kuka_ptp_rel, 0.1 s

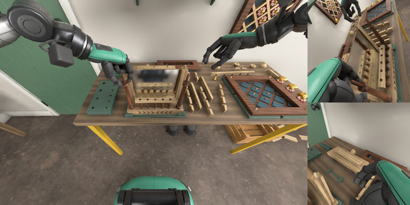R joints 79 68 -50 98 -72 66 -164, 552 -221 210, -19 53 -82, 94 35 0, 28, tips 14 25 124, 24 68 125, 6 68 125, -10 40 66, -22 39 59. L joints 105 66 -78 124 95 -59 1, 466 106 189, 8 -5 -100, -52 85 -9, 9, tips 15 -31 124, 15 -65 126, 7 -45 63, -10 -43 56, -22 -42 51. Torso joints 169. Base. Head 0 38. Camera 181 0 424, 63 0 -78, 0 -100 0

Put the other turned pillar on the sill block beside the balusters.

R: GRIP(28.9)
L: PTP_REL {A1 0.04, A2 0.08, A3 0.07, A4 0.12, A5 0.06, A6 -0.06, A7 0.06}
L: GRIP(12.4)
L: SET_thumb({thumb_x -0.8, thumb_y 1.3, thumb_z 0.0})
L: SET_middle({middle_x 0.0, middle_y 0.1, middle_z 1.0})
L: SET_ring({ring_x 0.1, ring_y 0.2, ring_z 1.4})
